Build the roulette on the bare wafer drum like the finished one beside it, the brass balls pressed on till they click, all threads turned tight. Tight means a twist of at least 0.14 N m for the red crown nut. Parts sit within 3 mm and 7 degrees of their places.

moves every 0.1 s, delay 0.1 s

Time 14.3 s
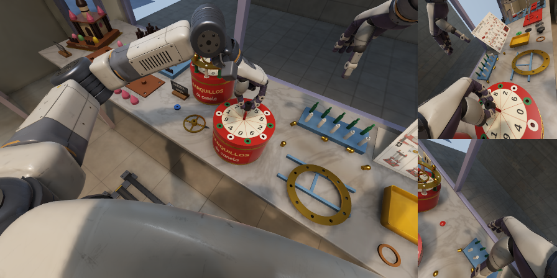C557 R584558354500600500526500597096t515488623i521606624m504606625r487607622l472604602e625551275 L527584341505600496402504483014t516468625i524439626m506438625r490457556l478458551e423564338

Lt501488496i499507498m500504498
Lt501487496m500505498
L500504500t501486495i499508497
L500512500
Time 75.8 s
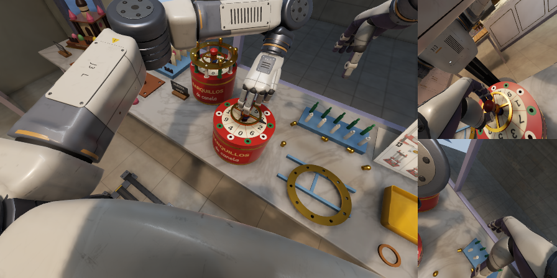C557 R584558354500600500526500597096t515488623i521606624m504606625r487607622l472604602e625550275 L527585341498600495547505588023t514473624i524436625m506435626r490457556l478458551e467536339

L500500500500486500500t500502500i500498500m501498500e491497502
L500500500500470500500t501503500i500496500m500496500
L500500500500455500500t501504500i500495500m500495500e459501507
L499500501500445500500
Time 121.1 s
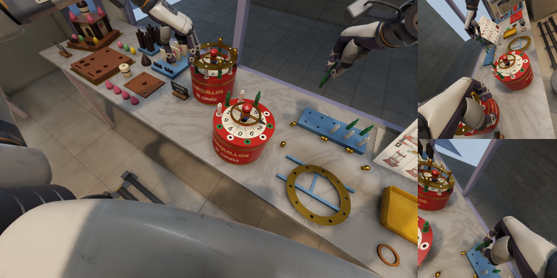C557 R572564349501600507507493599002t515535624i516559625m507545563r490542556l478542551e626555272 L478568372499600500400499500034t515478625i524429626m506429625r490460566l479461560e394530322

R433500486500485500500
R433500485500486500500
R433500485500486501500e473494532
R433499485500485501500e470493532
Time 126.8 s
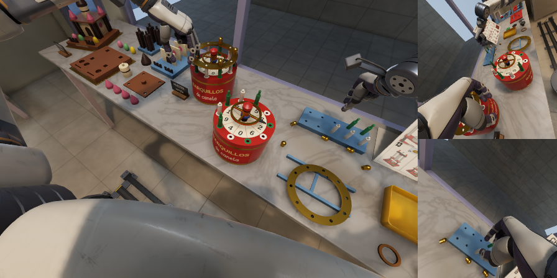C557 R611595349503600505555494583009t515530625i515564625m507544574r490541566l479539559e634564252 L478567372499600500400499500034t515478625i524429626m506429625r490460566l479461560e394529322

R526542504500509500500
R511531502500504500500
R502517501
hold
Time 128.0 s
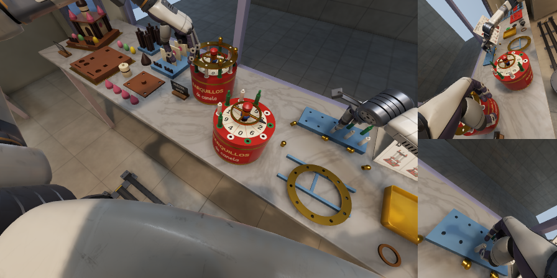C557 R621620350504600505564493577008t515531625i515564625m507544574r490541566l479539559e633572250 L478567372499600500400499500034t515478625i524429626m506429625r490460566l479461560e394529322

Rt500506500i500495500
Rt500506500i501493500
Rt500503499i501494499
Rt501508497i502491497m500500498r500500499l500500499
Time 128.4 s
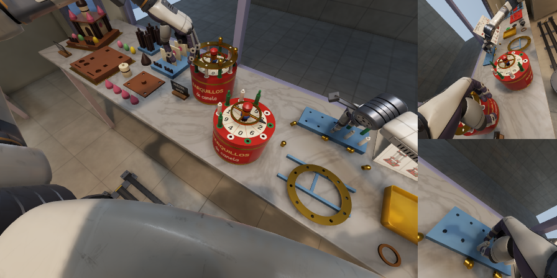C557 R621622350504600505564493576002t515535625i516560627m507544574r490541566l479539559e633572250 L478567372499600500400499500034t515478625i524429626m506429625r490460566l479461560e394529322

Rt501512495i502487495m500500497r500500497l500500497
Rt502514495m500500497
Rm500500497r500500497
Rt501513496i502488496m500500497r500500497l501501498
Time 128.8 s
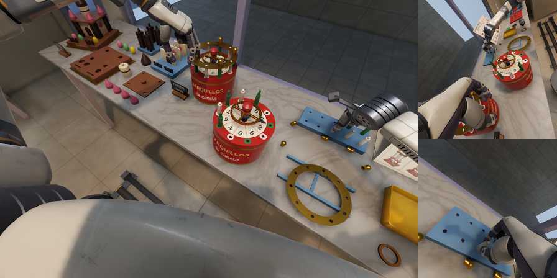C557 R621622350504600505564493576001t515535624i516559626m507544571r490541563l479539557e633572250 L478567372499600500400499500034t515478625i524429626m506429625r490460566l479461560e394529322

R500498500m500500497l501501498
R500488500m500500497r500500497l501501498
R496477500m500500497l500500498
R480470499500495500500m500500497r500501497l500500498e502489504
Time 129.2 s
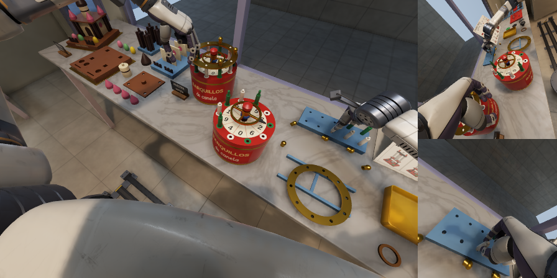C557 R620617350504600505564493576001t515535624i516559626m507544567r490541560l479540554e633571250 L478567372499600500400499500034t515478625i524429626m506429625r490460566l479461560e393529322

R462468499500488500500e501489507
R449470499500484500500m500500497r500501498l500501498
R442473498500482500500
R439474498500481500500t502513496m500501498r499501498
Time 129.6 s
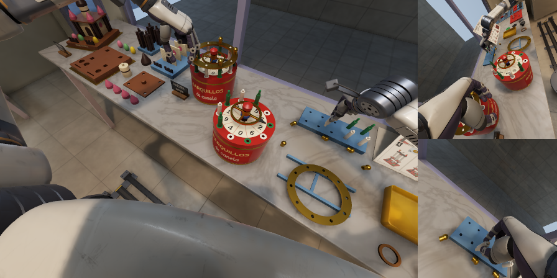C557 R601605349503600507548493588001t515535624i516559626m507544564r490542557l479541552e633568254 L478567372499600500400499500034t515478625i524429626m506429625r490460566l479461560e394529322

R439474499500481500500
R440475499500482500500e490495527
R439475499499482500500e489494529
R440475498499481500500e485493532
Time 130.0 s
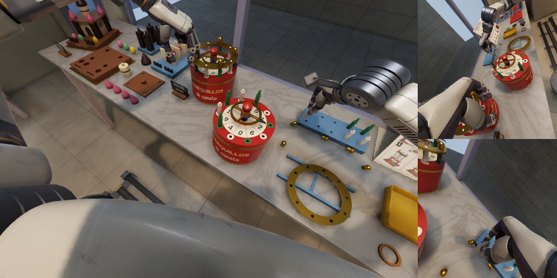C557 R576594349502600507523492597002t515535624i516559626m507545563r490542556l478541551e628567265 L478567372499600500400499500034t515478625i524429626m506429625r490460566l479461560e394529322

R441475498500481501500e483493532
R442476498500482501500
R448479499500484500500
R463492500500489500500
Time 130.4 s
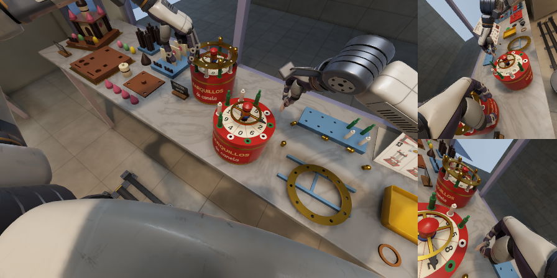C557 R553584348501600507498493600002t515535624i516559626m507545563r490542556l478541551e621564278 L478567372499600500400499500034t515478625i524429626m506429625r490460566l479461560e394529322

R479505500500494501500
R493508500500497501500
hold
hold
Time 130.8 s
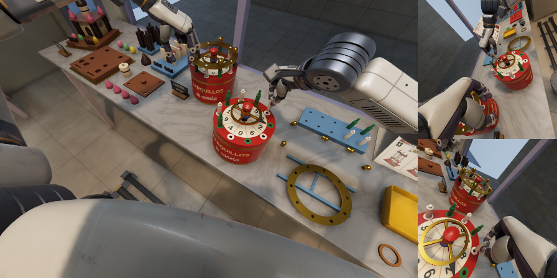C557 R547586348500600507491493599002t515535624i516559626m507545563r490542556l478541551e619565281 L478567372499600500400499500034t515478625i524429626m506429625r490460566l479461560e393529322

hold
R499501500
R500501499
R500502498
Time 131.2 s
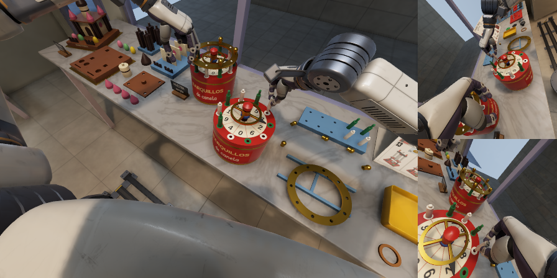C557 R547586348499600507491493599002t515535624i516559626m507545563r490542556l478541551e619565280 L478567372499600500400499500034t515478625i524429626m506429625r490460566l479461560e394529322

hold
R500502499
R500503500
R500505500
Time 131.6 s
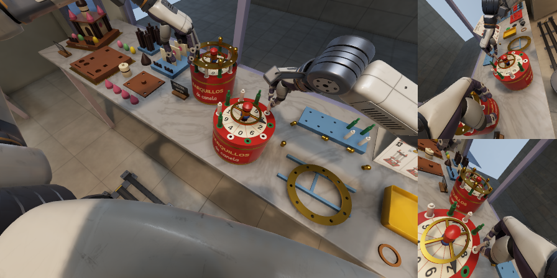C557 R547587348499600507491493599002t515535624i516559626m507545563r490542556l478541551e619566280 L478567372499600500400499500034t515478625i524429626m506429625r490460566l479461560e394529322

R500506500
R500506500
R500506500
R500506500
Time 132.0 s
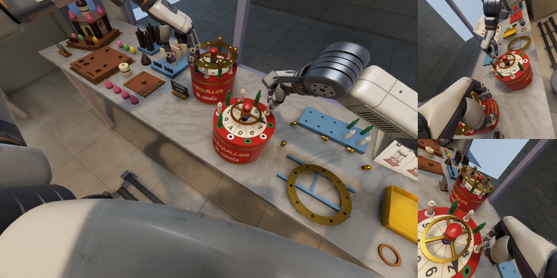C557 R547589348499600507491493599002t515535624i516559626m507545563r490542556l478541551e619567280 L478567372499600500400499500034t515478625i524429626m506429625r490460566l479461560e394529322

R500506500
R500506500
R500504500
hold
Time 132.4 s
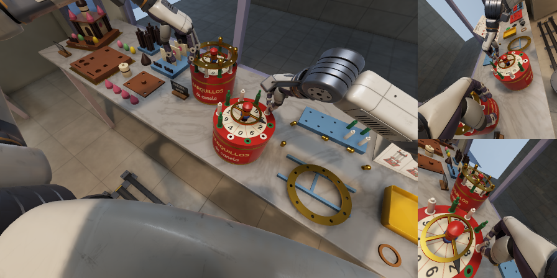C557 R547591348499600508491492599002t515535624i516559626m507545563r490542556l478541551e619568279 L478567372499600500400499500034t515478625i524429626m506429625r490460566l479461560e394529322

hold
hold
Rt501507498i501493498
R500500500t500501500i500499500
R500499500t500498500i500502500
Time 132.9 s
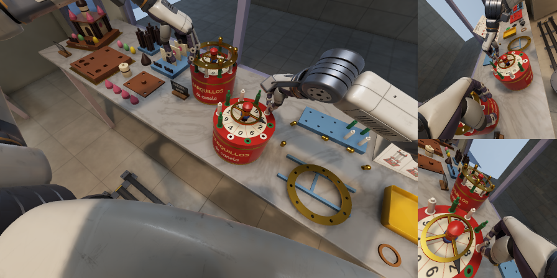C557 R547591348499600508492492599002t515535624i516559626m507545563r490542556l478541551e619568279 L478567372499600500400499500034t515478625i524429626m506429625r490460566l479461560e394529322

R501496500t500496500i500504500
R501485500t500495499i499505499m500500502r500499502l500499502
R506476500500502500500t500496500m500498504r500499504l500499503
R526484499500510500500t500498500i499502500m500499508
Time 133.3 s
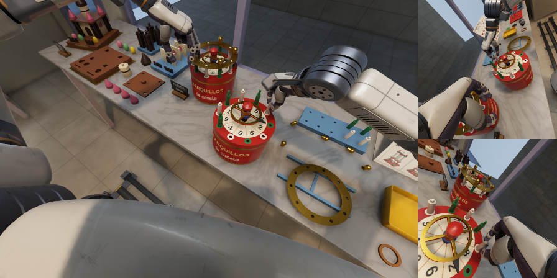C557 R547587348499600507492492599009t515530624i516563625m507545564r490541557l478540552e619566280 L478567372499600500400499500034t515478625i524429626m506429625r490460566l479461560e394529322

R550499497500518500500m500499504r500499506l501499505e520494474
R565512496500523500500t500501500e524499464
R569517495500525500500m499500502r500499504l501499504e523499462
R568520495499525500500r500500502
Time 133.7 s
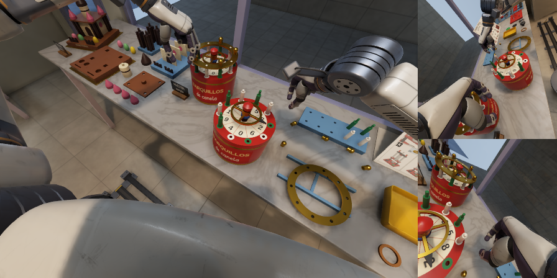C557 R564587347501600507513492599010t515529624i515565626m507544569r490540563l479539557e626565271 L478567372500600500400500500034t515478625i524429626m506429625r490460566l479461560e394529322

R568520496499525500500r500500502l500500502
R568519497500524499500m500500502
R569519496500525499500m500500502
R568519496500525500500m500500502
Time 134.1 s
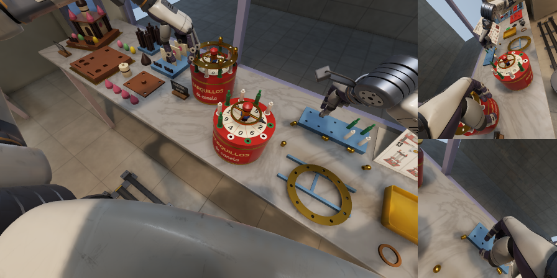C557 R596596345503600506550493586009t515530624i515565626m506543572r490540566l478539560e633565254 L478567372500600500400500500034t515478625i524429626m506429625r490460566l479461560e394529322

R568519496500525500500m500500502e506497481
R564520496500523499500
R558522496500521499500
R538525498500514499500
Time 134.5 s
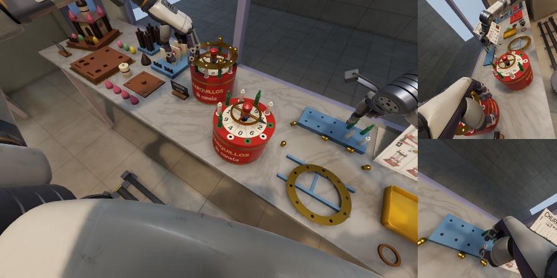C557 R620603343505600505574493567009t515530624i515565626m506543574r490540566l478539560e635565248 L478567372499600500400499500034t515478625i524429626m506429625r490460566l479461560e394529322

R519524499500507499500
R504516500
hold
hold
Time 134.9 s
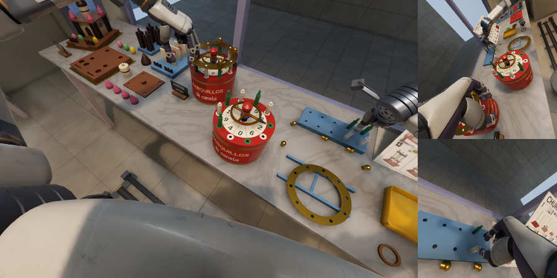C557 R631612342506600504582493557009t515530624i515565626m506543574r490540566l478539560e635568247 L478567372499600500400499500034t515478625i524429626m506429625r490460566l479461560e393529322

hold
R500510501
R500520501
R500525500
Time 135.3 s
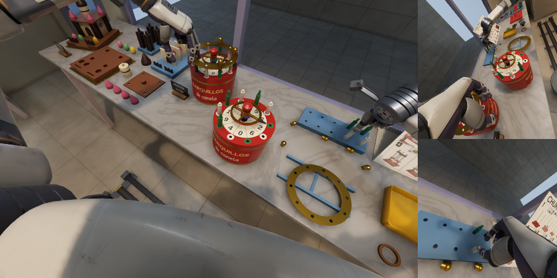C557 R631614343506600504582493557009t515530624i515565626m506543574r490540566l478539560e634569247 L478567372499600500400499500034t515478625i524429626m506429625r490460566l479461560e394529322

R500522500t500505500i501493500
R500513500
Rt500505500i501493500
Rt500501500
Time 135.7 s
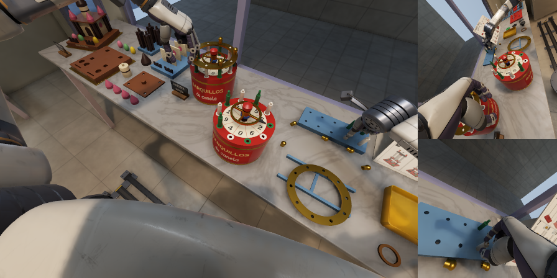C557 R631622343506600504582493557003t515533625i516560626m506543574r490540566l478539560e634571247 L478567372499600500400499500034t515478625i524429626m506429625r490460566l479461560e394529322

R500500500t501505499i501494498l500500499
Rt501509497i501490496m500500497r500500497l501500498
Rt501513495i502488495l501500497
Rt501512496i502489496m500500497r500500497
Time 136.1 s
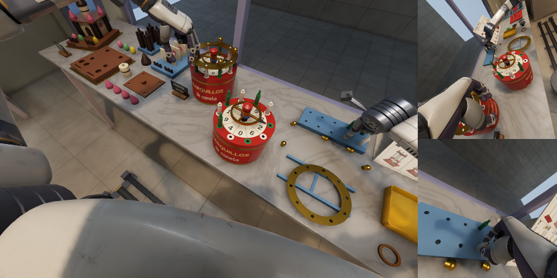C557 R631622343506600504582493557002t515533625i516557625m506543573r490540564l479539558e634571247 L478567372499600500400499500034t515478625i524429626m506429625r490460566l479461560e394529322

R500498500t501513496i502489496m500500497r500500497l501501497
R500488500m500500497r500500497
R497474500500499501500m500500497l501501498
R486460498500496501500m500500497r500501497l500500498
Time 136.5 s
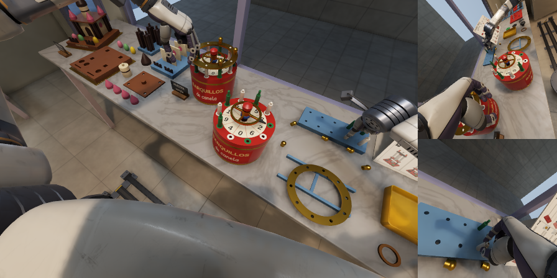C557 R631619343506600504582493557001t515534624i516557625m506544569r490540561l479540555e634570247 L478567372499600500400499500034t515478625i524429626m506429625r490460566l479461560e394529322

R473452496500493500500e504484501
R463447494500491500500t502512496m500500497r500501497l500500498e503482505
R459447493500490500500
R455449493500489500500m500500497r500501498l500501498
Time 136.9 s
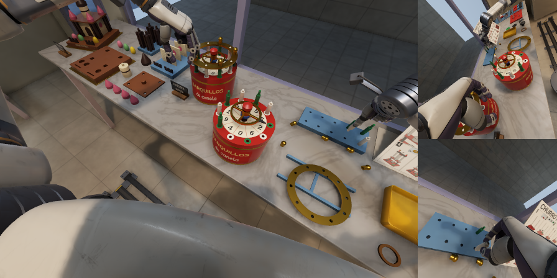C557 R619599341505600505576493565002t515534624i516557625m506544566r490541558l479540553e635563248 L478567372499600500400499500034t515478625i524429626m506429625r490460566l479461560e394529322

R453451493500488500500
R449456492499487500500
R445462491499487500500t502512497m500501499r499501499l500501499
R440470491499487501500e489489532
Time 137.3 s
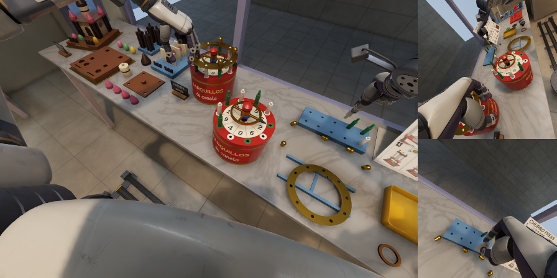C557 R602581338505600506565492575002t515534624i516557625m507544563r490542557l478541551e634560254 L478567372499600500400499500034t515478625i524429626m506429625r490460566l479461560e394529322

R437477491500487501500e488478532
R435485490500487500500e489469530
R434492489500487500500e485461530 Le500500500
R432497489499487501500e481461532
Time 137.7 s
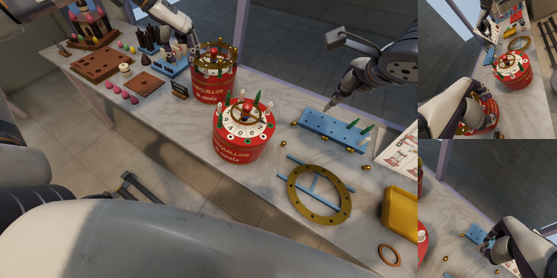C557 R573571333504600507548492587002t515534624i516557625m507545563r490542556l478542551e628548270 L478567372499600500400499500034t515478625i524429626m506429625r490460566l479461560e394529322

R433499490499487501500e476466534
R433500490500487501500e469468536
R432501490500487501500e463473538
R433503490500486500500e459484539
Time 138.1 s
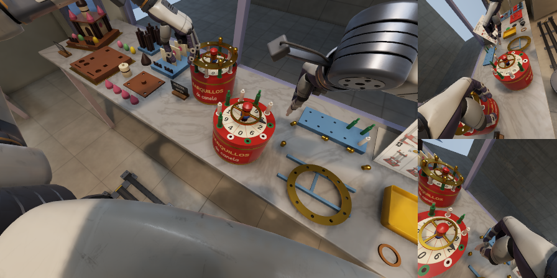C557 R549571330503600507533493594002t515534624i516557625m507545563r490542556l478542551e619537282 L478567372499600500400499500034t515478625i524429626m506429625r490460566l479461560e394529322

R436508489499484500500e459496536
R444520491500479501500e468510527
R454533493500475501500e483519517
R473535495500480501500t503513496r500501500e493523508
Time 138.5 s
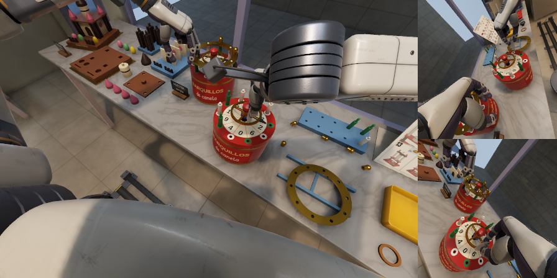C557 R521576325501600507506493600002t515534624i516557625m507545563r490542556l478542551e602536297 L479567372499600500400499500034t515478625i524429626m506429625r490460566l479461560e394529322

R488527497500490501500e500518503
R497516499500496501500e501512500
R499506500
hold
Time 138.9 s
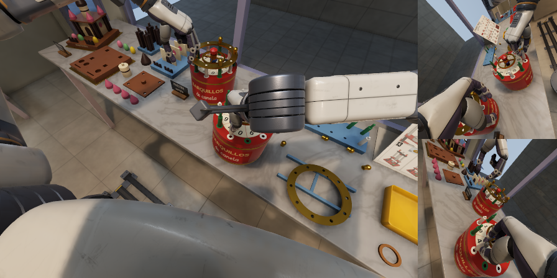C557 R515586324499600507492493599002t516534624i516557625m507545563r490543556l478542551e601541298 L478567372499600500400499500034t515478625i524429626m506429625r490460566l479461560e394529322

hold
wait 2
R501501500499500500500
R501502501498500499500
R501504501498500499500
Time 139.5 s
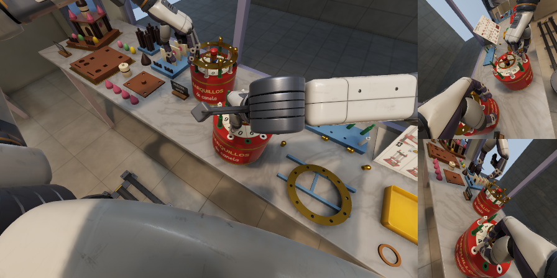C557 R515586324499600506491494599002t516534624i516557625m507545563r490543556l478542551e602541298 L478567372499600500400499500034t515478625i524429626m506429625r490460566l479461560e394529322

R501505500
R500506500
R500506500
R500506500
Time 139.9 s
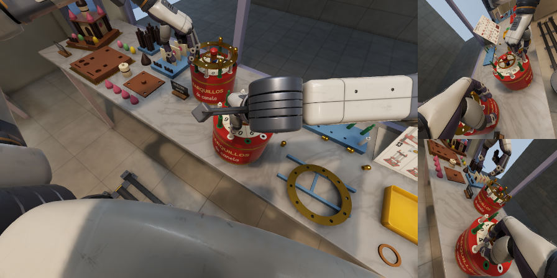C557 R515588324500600505491495600002t516534624i516557625m507545563r490543556l478542551e601543298 L478567372499600500400499500034t515478625i524429626m506429625r490460566l479461560e394529322

R500506500
R500506500
R500506500
hold
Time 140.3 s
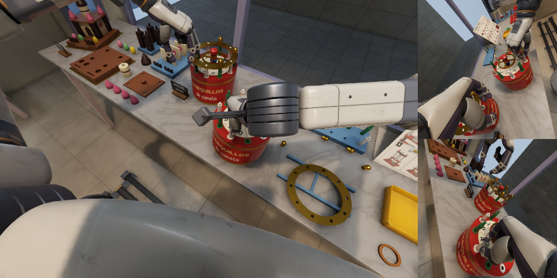C557 R515591324500600505491495600002t516534624i516557625m507545563r490543556l478542551e601544298 L478567372499600500400499500034t515478625i524429626m506429625r490460566l479461560e394529322

hold
R500501500
hold
Rt501510497i501491498
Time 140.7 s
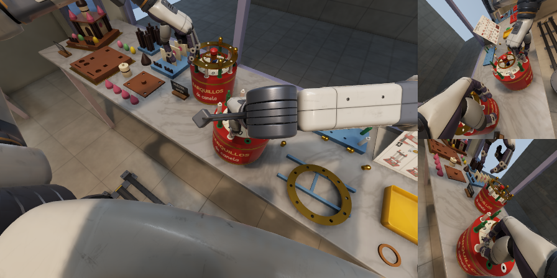C557 R515591324500600505491495600002t516534624i516558625m507545563r490543556l478542551e602544299 L478567372499600500400499500034t515478625i524429626m506429625r490460566l479461560e394529322

R500500500t500504499i500497499
R500499500t500499500i500501500
R500498500t500497500i500503499
R500497500t501495500i500504500
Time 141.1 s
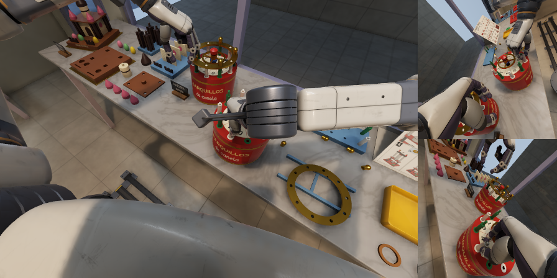C557 R515591324500600505491495600004t515533625i516559626m507545563r490543556l478542551e601544299 L478567372499600500400499500034t515478625i524429626m506429625r490460566l479461560e394529322

R501487500i500503500
R503477501500501500500t500498500i500503500m500500502r500499502l500499501
R521474506500503500500t499500500i499502500m500497504r500500504l501498505
R541478510500506500500m500499507r500499505l500499504e533489473
